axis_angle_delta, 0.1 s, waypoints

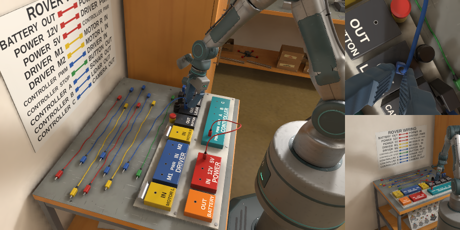R 513 -167 52, 14 10 -98, 71 -71 3, 12. Base. Camera 391 710 726, 16 -75 -65, -97 -25 5

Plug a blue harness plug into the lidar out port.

position: -0.2 -0.3 0.3; rotation: 0.83 -0.55 -0.01 0.7; gripper: 2.1
base: 0.1 0.0 0.0
